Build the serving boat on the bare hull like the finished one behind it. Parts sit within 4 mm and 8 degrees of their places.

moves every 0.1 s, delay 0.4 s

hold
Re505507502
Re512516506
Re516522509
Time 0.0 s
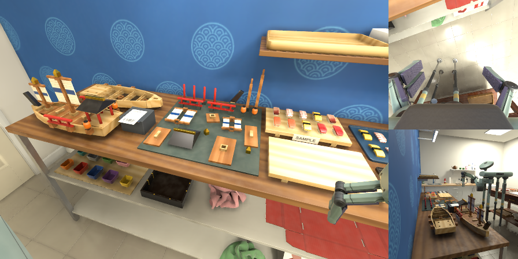C535 R574579289500600500583500445120e580545203 E535535

Re512517508
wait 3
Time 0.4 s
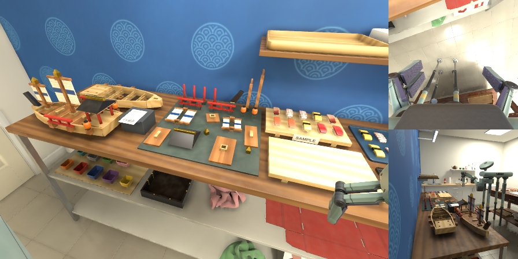C535 R574579289500600500583500445120e584551205 E535535

B500501500
B502504500
B504508499
B505512499
B507516499
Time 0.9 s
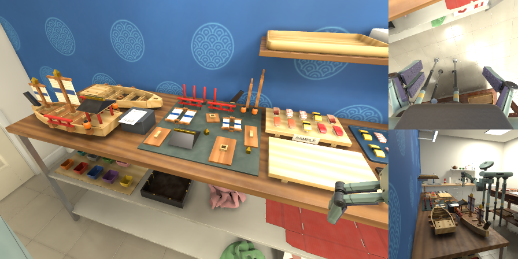C535 R574579289500600500583500445120e586552207 E535535

B509519499
B510523499
B511526498
B513529498
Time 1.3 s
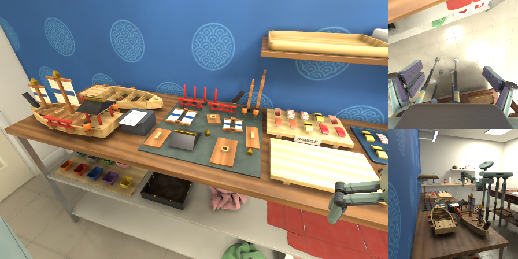C535 R574579289500600500583500445120e585552207 E535535

B514532498
B515535498
B517538497
B517538497
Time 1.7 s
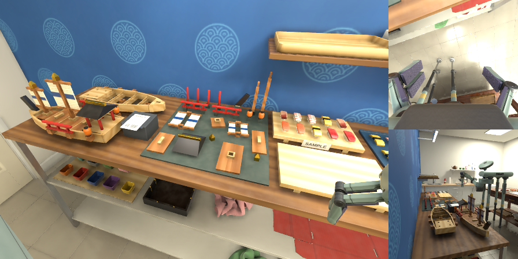C535 R574579289500600500583500445120e585552208 E535535

B518541497
B518542497
B519543497
B520544497
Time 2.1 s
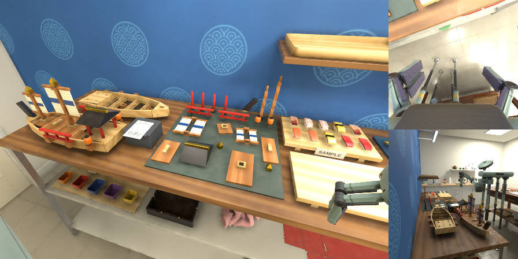C535 R574579289500600500583500445120e584552208 E535535

B520545497
B520544498
B519544497
B519542497
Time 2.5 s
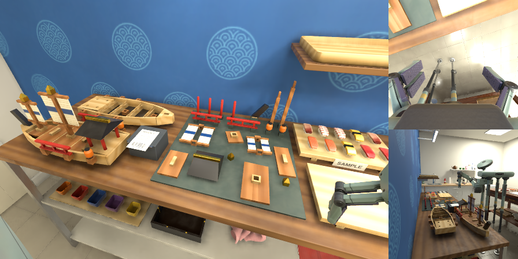C535 R574579289500600500583500445120e584552209 E535535

B519542497
B518541498
B517539498
B516537497
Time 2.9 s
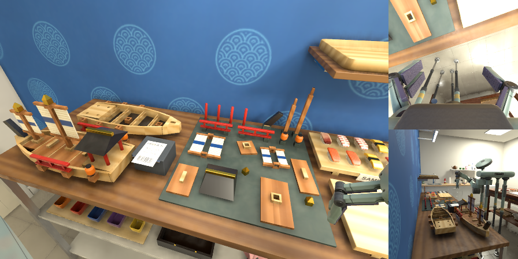C535 R574579289500600500583500445120e584552208 E535535

B515533497
B514531498
B512529498
B511526498
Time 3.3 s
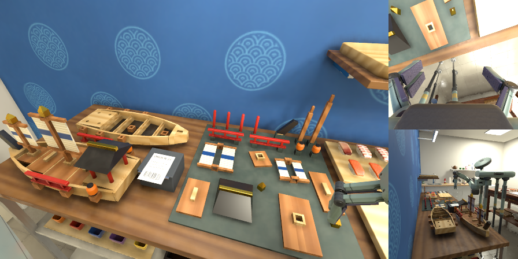C535 R574579289500600500583500445120e585552208 E535535

B510522499
B508518499
B507515499
B505511499
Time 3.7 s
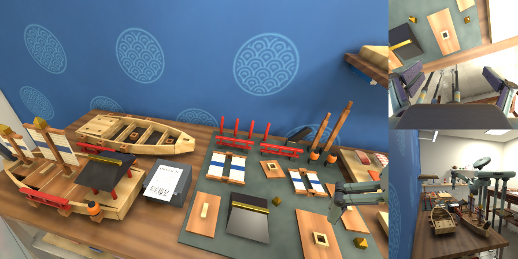C535 R574579289500600500583500445120e585552207 E535535

B503507500
hold
hold
hold
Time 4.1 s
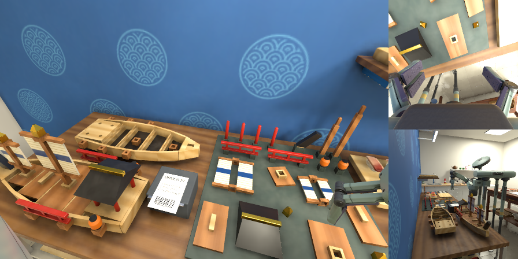C535 R574579289500600500583500445120e586552207 E535535

hold
hold
E497503
E486512
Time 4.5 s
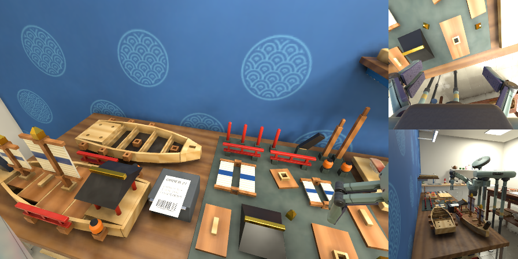C535 R574579289500600500583500445120e586552207 E535535

E475521
E475521
hold
hold
hold
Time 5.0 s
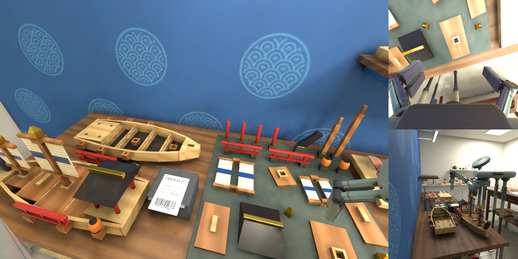C536 R572579292500600500585500447120e586552209 E533537

hold
hold
hold
R501502501500499500460
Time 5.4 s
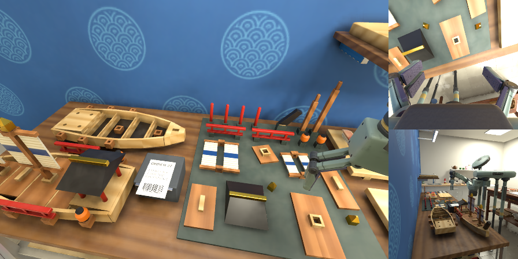C540 R567578297500600500589500454120e587550216 E529540

R503509505500496500460e499498500
R507520510500492500460e499497500
R511532514500487500460e505509505
R513540516500483500460e512523510
R511541513500484500460e512528509
R507536508501487500460e508525504
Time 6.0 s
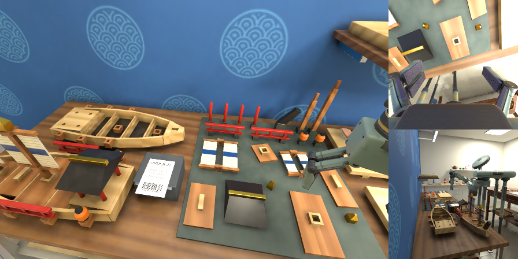C540 R568580299500600500590500457114e587550216 E529540

R503527504501490499460
R501520501500493499500
R500511500
hold
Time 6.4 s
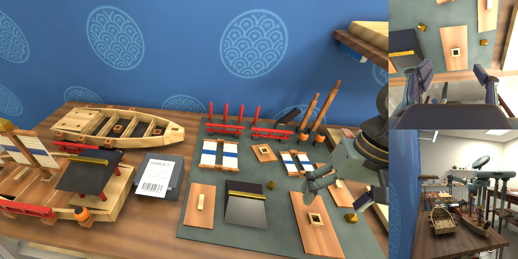C540 R573597305499600499598500478079e592560220 E529540

hold
hold
hold
R501504500
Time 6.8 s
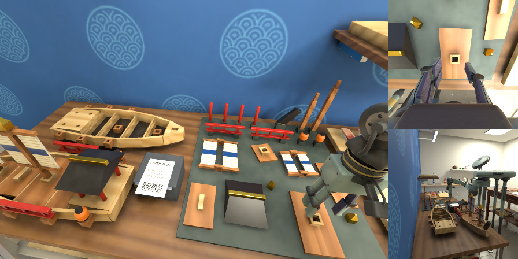C540 R573604305500600500599500487044e593564220 E529540

R503510499501501500500
R503516499
R502519500
R501519500
R501518500
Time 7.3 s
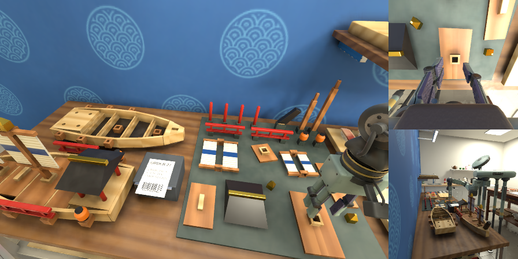C540 R574606305500600500599500486043e593565219 E529540

R500513500
R500507500
hold
hold
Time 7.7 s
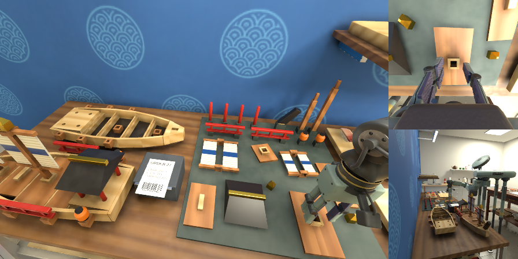C540 R574613305500600500599500486043e593570218 E529540

R500500500500500500472
hold
hold
hold
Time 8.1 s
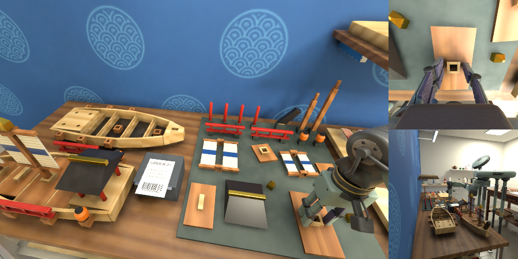C540 R574616305500600501599500486043e593571218 E529540

hold
hold
hold
hold
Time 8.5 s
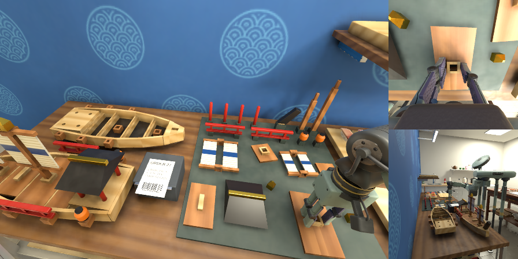C540 R574616305500600500599500486028e593571218 E529540

R500493500
R499484501
R494476504
R487470508
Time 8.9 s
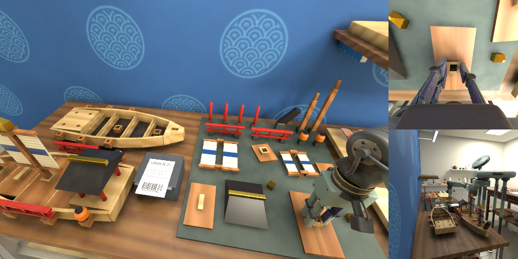C540 R574616305500600500599500486028e593571218 E529540

R474469516
R462472524
R453477529e501470545
R448481532e497468550
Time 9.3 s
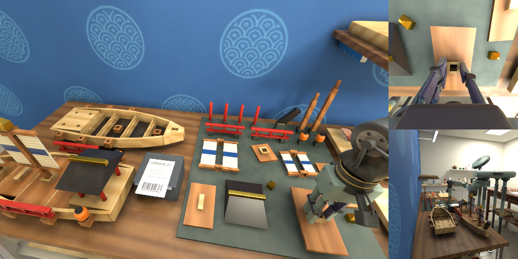C540 R572608306500600501599500486028e593565221 E529540

R445484532
R444488532
R444490532501500501500
R444491532502500501500e486491560
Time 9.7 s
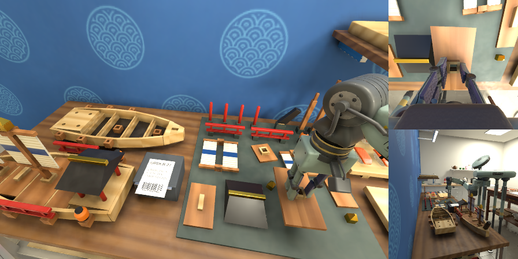C540 R555597317501600500599499486028e593552240 E529540

R444493531e483497561
R443495532e479503566
R443495532502500500500e472501563
R443495533e466497558
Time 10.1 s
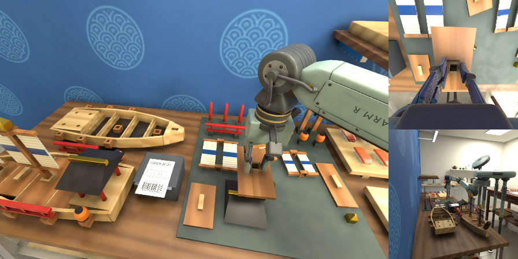C540 R531592330501600500599499486028e587544265 E529540

R445496532502500500500e463503555
R443497533e458504553
R444499533
R444497533502500500500
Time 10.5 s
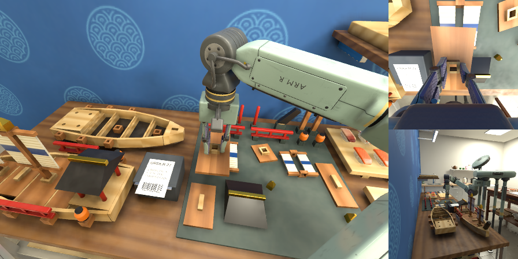C540 R505589343501600502599499486028e575543292 E529540

R444497533
R444498533502500500500
R445500534502500500500
R445500533
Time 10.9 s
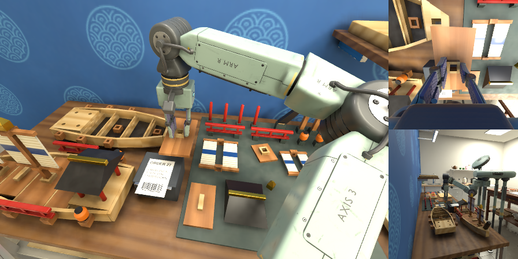C540 R481587357501600502599499486028e554542313 E529540

R444500534502500501500
R445502533
R448505531
R452510528
